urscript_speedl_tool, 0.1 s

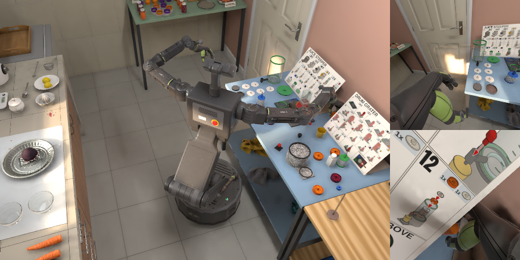R 946 1522 1626, 4 99 -13, 96 0 28, 42, tips 15 18 125, 23 75 125, 6 75 125, -10 40 66, -21 39 60. L 103 1330 1948, 38 87 -30, -63 1 -78, 61, tips 15 -9 125, 24 -85 126, 6 -85 125, -10 -40 66, -21 -39 59. Base. Camera 1569, 0 72 69, 100 0 0

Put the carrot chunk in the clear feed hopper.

speedl(in_tool([-0.007, 0.002, 0.005, 0.00, 0.00, 0.00]), a=5) # right
rq_move(170) # right
set_thumb([0.001, 0.010, 0.000]) # right
set_index([0.000, 0.000, 0.000]) # right
set_middle([0.000, -0.011, 0.000]) # right
set_ring([0.000, 0.000, 0.000]) # right
set_little([0.000, 0.000, 0.000]) # right
speedl(in_tool([0.000, 0.000, 0.000, 0.00, 0.00, 0.00]), a=5) # left
rq_move(93) # left
set_thumb([0.000, 0.000, 0.000]) # left
set_index([0.000, 0.000, 0.000]) # left
set_middle([0.000, 0.000, 0.000]) # left
set_ring([0.000, 0.000, 0.000]) # left
set_little([0.000, 0.000, 0.000]) # left
set_base([0.000, 0.000, 0.00])
